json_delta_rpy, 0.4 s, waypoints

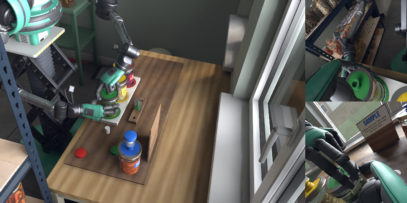R 418 -163 87, 25 92 -31, 96 -26 0, 81, tips 15 -2 124, 24 95 126, 6 94 125, -10 42 56, -22 42 51. L 420 -154 143, 1 0 -100, 64 77 0, 89, tips 23 4 124, 21 -101 125, 4 -99 126, -10 -43 56, -22 -42 51. Base. Camera 806 -1078 963, -14 74 -65, 97 25 7

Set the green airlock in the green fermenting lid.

{"right": {"position": {"x": -6.5, "y": -24.5, "z": 6.4}, "rotation": {"roll": 0.0, "pitch": 0.0, "yaw": 0.2}, "grip": 1.00, "thumb": {"thumb_x": 0.0, "thumb_y": -7.5, "thumb_z": 0.0}, "index": {"index_x": 0.0, "index_y": 7.6, "index_z": 0.0}, "middle": {"middle_x": 0.0, "middle_y": 7.2, "middle_z": 0.0}, "ring": {"ring_x": 0.1, "ring_y": -1.5, "ring_z": 7.5}, "little": {"little_x": 0.0, "little_y": -2.2, "little_z": 4.8}}, "left": {"position": {"x": 0.5, "y": 0.4, "z": 0.5}, "rotation": {"roll": 0.0, "pitch": 0.0, "yaw": 9.3}, "grip": 1.00, "thumb": {"thumb_x": -7.0, "thumb_y": 7.5, "thumb_z": -1.1}, "index": {"index_x": 2.2, "index_y": -5.0, "index_z": -0.2}, "middle": {"middle_x": 2.0, "middle_y": -6.0, "middle_z": 0.0}, "ring": {"ring_x": 0.1, "ring_y": 2.4, "ring_z": 7.9}, "little": {"little_x": 0.9, "little_y": 2.3, "little_z": 6.6}}}
